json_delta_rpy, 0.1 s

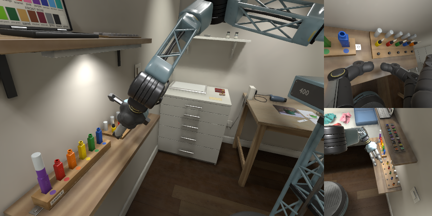R 772 -152 84, 34 -55 -76, -43 -81 39, 15, tips 0 -22 158, 30 125 157, 0 16 159, -30 125 157. Base. Camera 646 447 443, -3 -91 -41, -100 0 7

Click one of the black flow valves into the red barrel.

{"arm": {"position": {"x": -0.7, "y": -3.8, "z": -1.7}, "rotation": {"roll": 0.8, "pitch": -1.0, "yaw": -3.0}, "grip": 0.07}}
